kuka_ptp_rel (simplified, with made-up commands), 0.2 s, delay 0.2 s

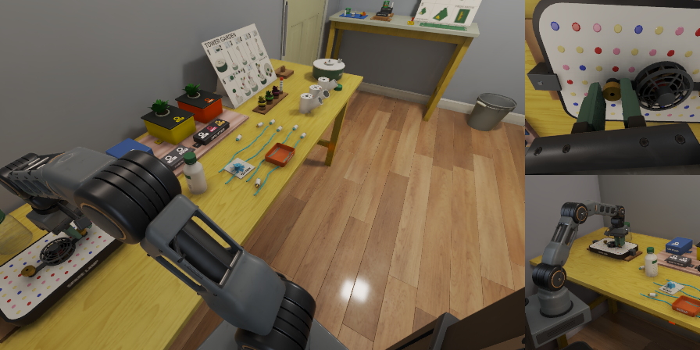R joints -18 37 74 0 68 -6, 579 173 68, 1 0 -100, -42 91 -1, 22. Torso joints 288. Base. Camera -4 106 588, 49 -53 -69, -73 -68 0

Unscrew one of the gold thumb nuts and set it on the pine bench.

PTP_REL {A1 0.06, A2 0.05, A3 -0.28, A4 0.07, A5 0.37, A6 -25.68}
GRIP(18.1)
